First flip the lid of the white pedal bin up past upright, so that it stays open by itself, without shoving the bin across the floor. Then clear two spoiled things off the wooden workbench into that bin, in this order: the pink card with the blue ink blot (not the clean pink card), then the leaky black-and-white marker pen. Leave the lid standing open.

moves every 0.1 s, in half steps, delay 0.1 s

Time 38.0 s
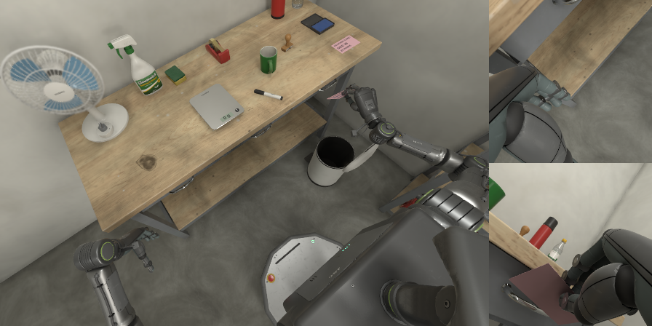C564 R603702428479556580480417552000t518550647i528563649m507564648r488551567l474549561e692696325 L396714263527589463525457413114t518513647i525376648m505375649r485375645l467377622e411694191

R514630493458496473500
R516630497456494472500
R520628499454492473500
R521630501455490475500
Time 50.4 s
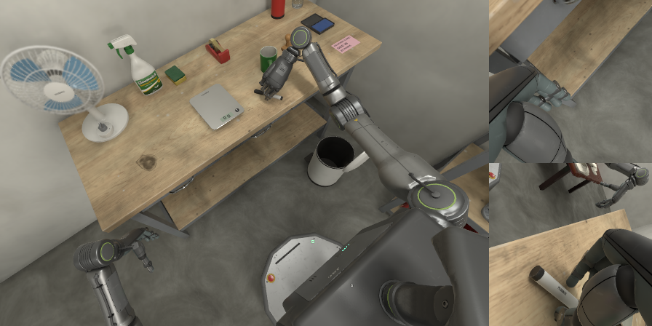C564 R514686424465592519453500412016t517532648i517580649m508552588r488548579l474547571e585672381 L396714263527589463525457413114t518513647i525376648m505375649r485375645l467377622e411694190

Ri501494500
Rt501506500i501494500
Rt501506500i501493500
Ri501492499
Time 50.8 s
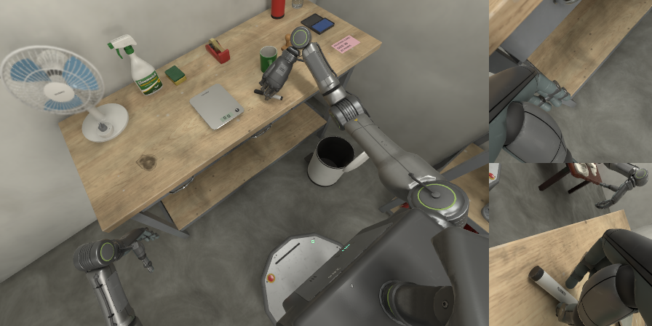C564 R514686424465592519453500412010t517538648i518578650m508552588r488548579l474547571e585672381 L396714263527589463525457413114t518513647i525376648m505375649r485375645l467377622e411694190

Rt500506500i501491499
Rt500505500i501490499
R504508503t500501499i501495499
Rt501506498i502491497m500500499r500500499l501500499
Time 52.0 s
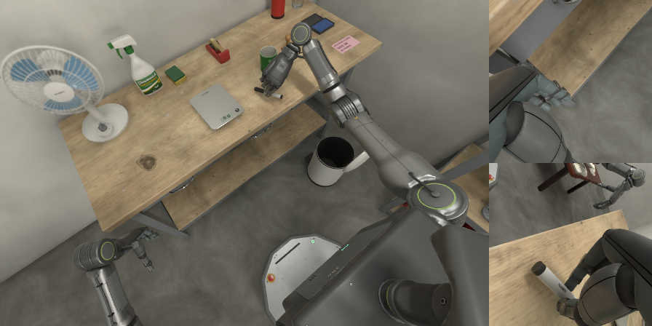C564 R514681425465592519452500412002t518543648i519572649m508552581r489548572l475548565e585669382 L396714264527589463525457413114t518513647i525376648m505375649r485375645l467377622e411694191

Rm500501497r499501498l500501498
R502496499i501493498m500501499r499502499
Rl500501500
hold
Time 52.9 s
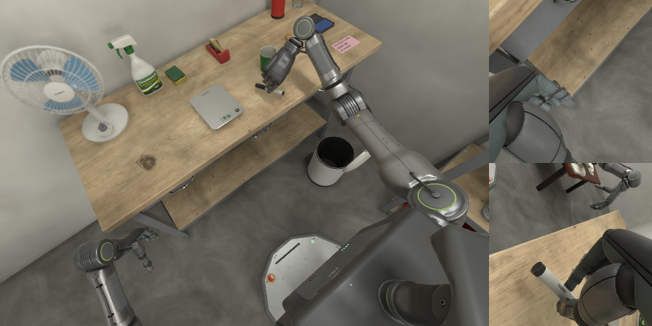C564 R517676423466592520450500413003t518542648i519572650m508553577r488550569l474549563e588668383 L396714263527589463525457413114t518513647i525376648m505375649r485375645l467377622e411694190

R633482445492520502500t501510497i501491498r500500499l500500499
R639484443490520498500t501511497i501490497m500500499r500501498 L502498499
R640492445487520495500t501512496i502488496m500500498l500501499
R640502445485520492500t501513496i502487496
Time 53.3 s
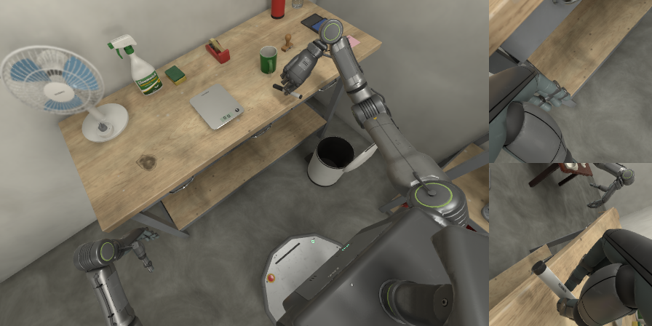C564 R536674416467592521441498419002t518543648i518572650m508553577r488551568l474549562e611675383 L396714263527589463525457413114t518513647i525376648m505375649r485375645l467377622e411694190

R638516450483524488500t501515495i502486495l500500499
R636532455482528484500r500500499
R630550467480532481500i502486496
R624570477479534479500t501514496
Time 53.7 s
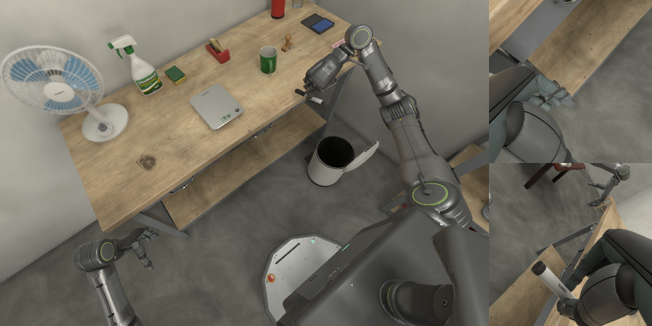C564 R558675408475595518431496428002t518543648i518572649m508553575r488551567l473549561e637675379 L396714263527589463525457413114t518513647i525376648m505375649r485375645l467377622e411694190

R612588489481538478500
R601602498481540478500
R590612508483540479500
R580618515484540481500t501512496i502488496
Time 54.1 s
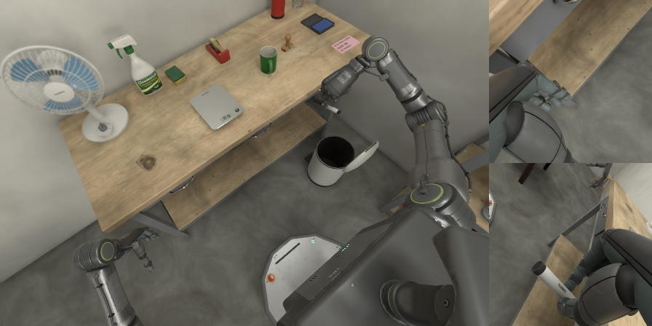C564 R577688405489599511417497444002t518543648i518572650m508553575r488551567l473549560e657675370 L396714263527589463525457413114t518513647i525376648m505375649r485375645l467377622e411694191

R572624521487540482500t501511497i502489497
R567628524488540484500t501512496i502488496
R562630524491538486500t501514495i502487495
R559632525492538488500i502486495
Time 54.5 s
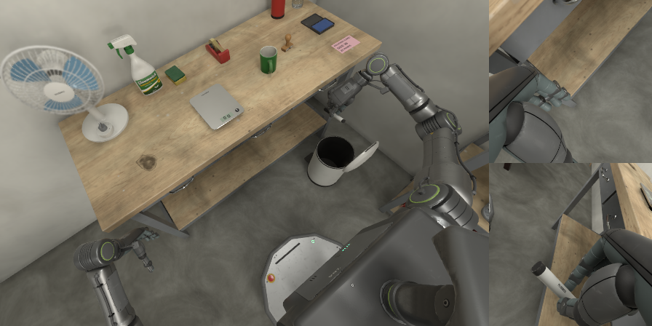C564 R589708408501600504407502463002t518543648i519572650m508553575r488551567l473549560e666680363 L396714263527589463525457413114t518513647i525376648m505375649r485375645l467377622e411694191

R556634524492538488500
R554634525492538488500
R551636524493538490500i502486496
R550636525495536489500
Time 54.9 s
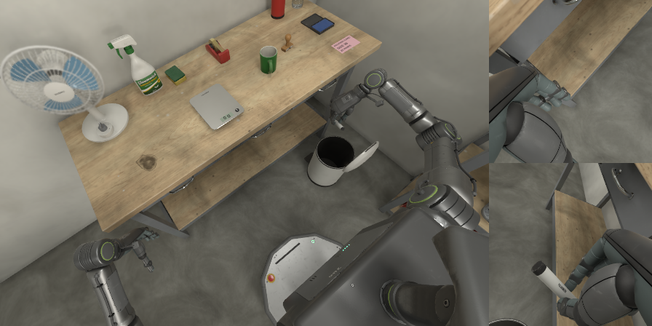C564 R599729412507600497402507483002t518543648i518572649m508553575r488551567l473549560e669689356 L396714264527589463525457413114t518513647i525376648m505375649r485375645l467377622e411694191

R547638524496536491500
R547638524496538491500
R546638522495538489500
R544638523495538489500
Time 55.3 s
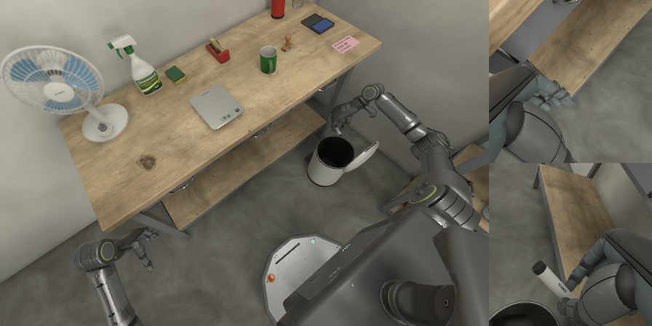C564 R607752416511599491401512503002t518543648i518572650m508553575r488551567l473549560e667698351 L396714264527589463525457413114t518513647i525376648m505375649r485375645l467377622e411694191

R543638520495538489500
R541640520495538489500
R540640519495538489500
R537640518496538486500
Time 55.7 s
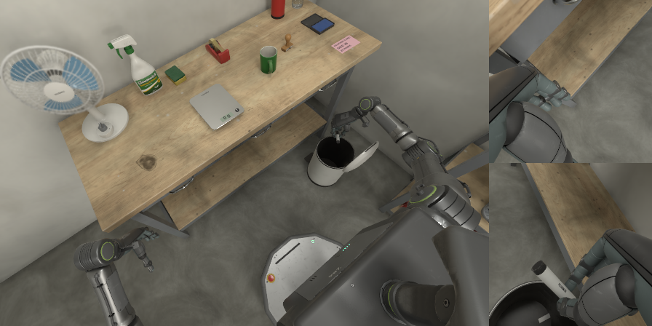C564 R614774419514598484404518523002t518543648i518572650m508553575r488551567l473549560e662707348 L396714264527589463525457413114t518513647i525376648m505375649r485375645l467377622e411694191

R534642515498540486500
R530642512499540483500
R525642510500542482500
R520636510503542483500
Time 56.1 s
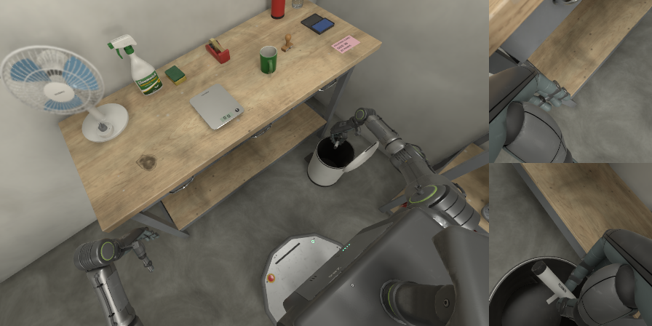C564 R620797421517596477413526543002t518543648i518572650m508553575r488551567l473549560e652714348 L396714264526589463525457413114t518513647i525376648m505375649r485375645l467377622e411694191

R514618507506536484500
R509596505507530486500
R504560503
R499530503504510494500
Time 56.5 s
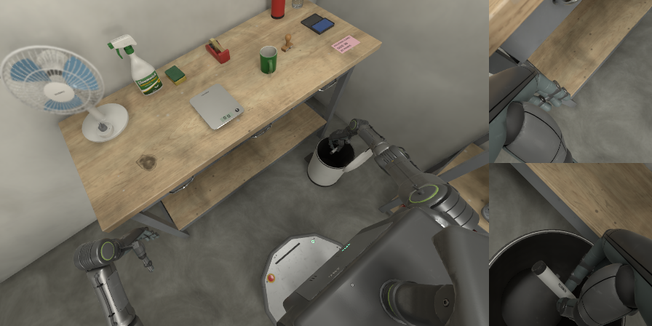C564 R624817422520594473427532560002t518543648i518572650m508553575r488551567l473549560e639717351 L396714264526589463525457413114t518513647i525376648m505375649r485375645l467377622e411694191

hold
Rt501512496i502488496
Rt501508498i501492498
Rt501506498i501493498l501500501
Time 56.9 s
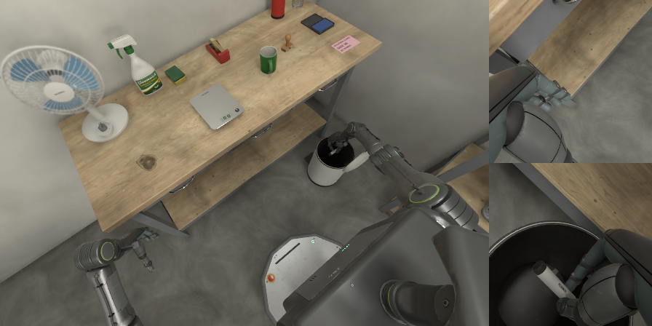C564 R624821422521594474430534563002t518543648i518572650m508553575r488551567l473549560e635717352 L396714263527589463525457413114t518513647i525376648m505375649r485375645l467377622e411694191

Rm500500501r500500501
Rm500500502l501500502
R496496497t500508498r500499502
hold
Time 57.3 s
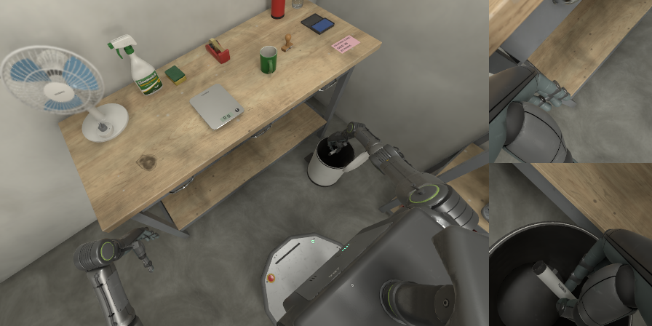C564 R624821423522594474430533563003t518542648i518572650m508553576r488551568l474549562e635717352 L396714263527589463525457413114t518513647i525376648m505375649r485375645l467377622e411694191

hold
R499496498
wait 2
Rt501506498i501494498m500500501
Rt500503499i500498499
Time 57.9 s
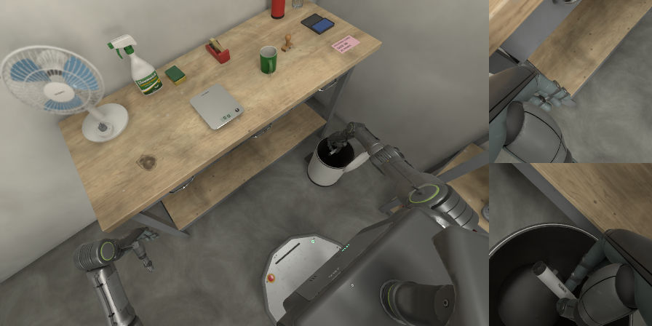C564 R623821422521594474430533563002t518543648i518573650m508553577r488550569l474549563e636718352 L396714263527589463525457413114t518513647i525376648m505375649r485375645l467377622e411694191

Rt500499500i500501500m500500499
Rm500500499
Rt500499500
Rt500499500i500501500
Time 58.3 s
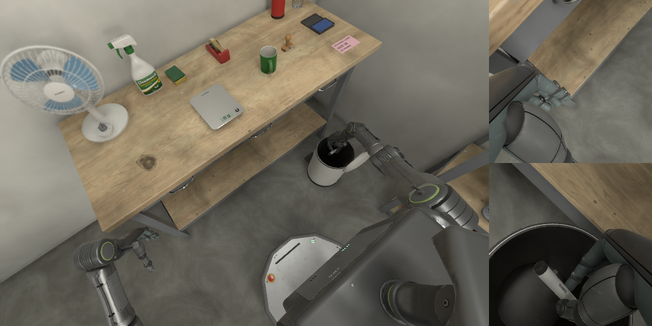C564 R623821422521594474430533563005t518541648i518574650m508553576r488550569l474549563e636718351 L396714264527589463525457413114t518513647i525376648m505375649r485375645l467377622e411694191

Rt500498500i499502500
Rt500493500i499506500m500500502r500499502l500499502
Rt500492500m499501504r500500504l500498504
Ri500503500m499500505r500500504l500500504
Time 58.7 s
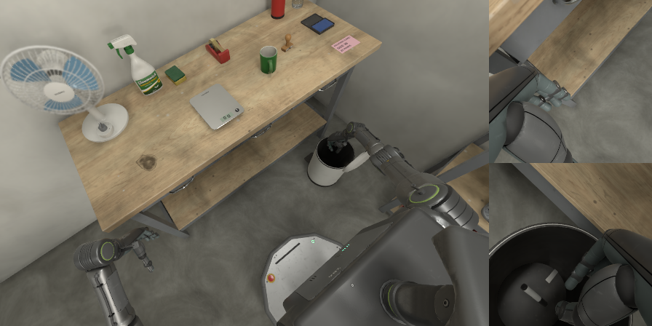C564 R623821422521594474430533563011t518537648i518578650m508553578r488549570l474548564e636718351 L396714263527589463525457413114t518513647i525376648m505375649r485375645l467377622e411694191

Rm499500505r500500504l500500503
Rm500497506
R501496497i500498500m500498505r500500502l500500502
R502474499497498504500t500497500i500502500m500499504r500500502
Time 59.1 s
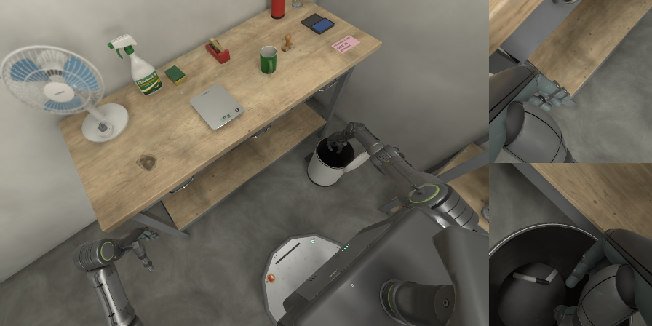C564 R623821422521594474430533563015t518533648i518580650m507551585r488549575l474548568e636718351 L396714263527589463525457413114t518513647i525376648m505375649r485375645l467377622e411694191

R504444503494496507500t500499500i500499500
R503404512490496507500t500497500i500502499m500501502r500499502l501499501
R504378518487496506500t501500500i500499499
R501360521486496504500t500497500i499503500
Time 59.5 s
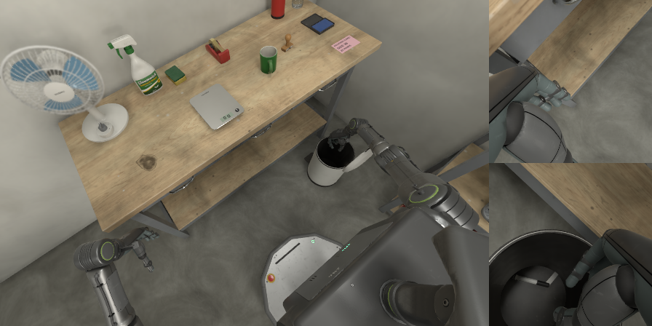C564 R623812423519594472428533561018t518530648i518581649m507551588r488549577l474548569e640717351 L396714264527589463525457413114t518513647i525376648m505375649r485375645l467377622e411694191

R501354521486498502500t500499500i500501500r500499501l501499501
R500368518t500496500i500504500
R500392513491500500500t500493500i500507500
R499428507493500499500t500490500i500510500
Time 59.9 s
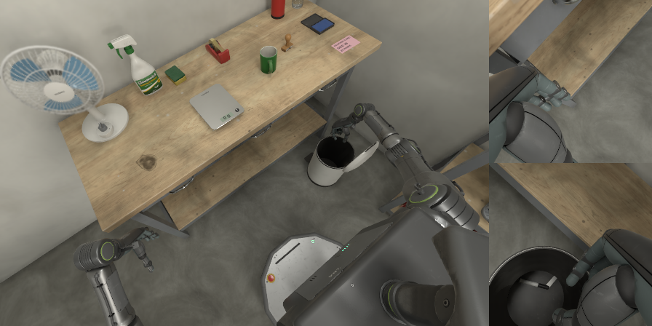C564 R623791427519592466427536558023t518527648i518584649m507552588r488548578l475546571e649710353 L396714263527589463525457413114t518513647i525376648m505375649r485375645l467377622e411694191

Rt500491500i500509500
hold
hold
hold
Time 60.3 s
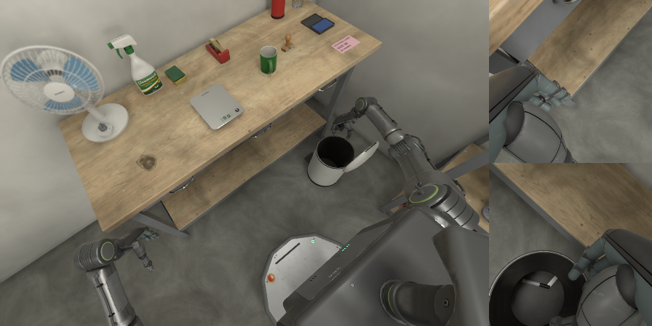C564 R623784427519591464427538557038t518518648i518594649m507552588r488548579l475546571e651707355 L396714264527589463525457413114t518513647i525376648m505375649r485375645l467377622e411694191

hold
hold
hold
hold
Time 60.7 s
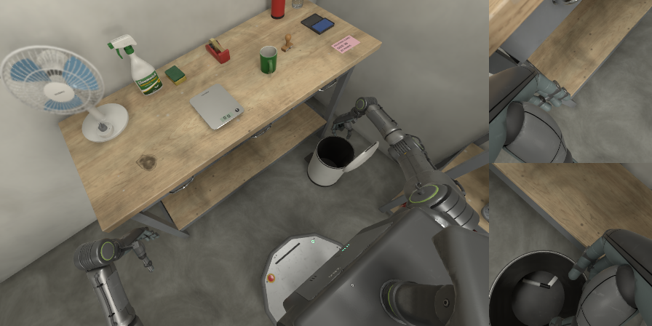C564 R623784427519591464427538557038t518517648i518594649m507552588r488548579l475546571e651707355 L396714264527589463525457413114t518513647i525376648m505375649r485375645l467377622e411694191

hold
hold
hold
hold
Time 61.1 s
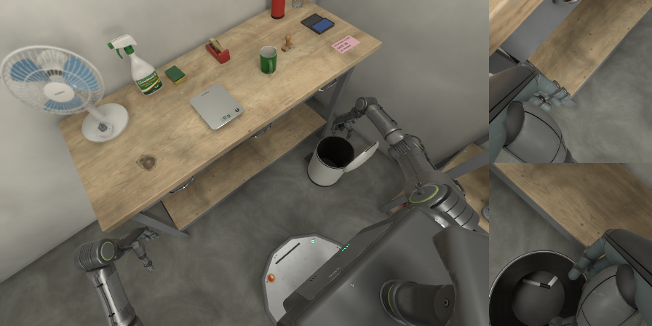C564 R623784427519591464427538557038t518517648i518594649m507552588r488548579l475546571e651707355 L396714264527589463525457413114t518513647i525376648m505375649r485375645l467377622e411694191

done
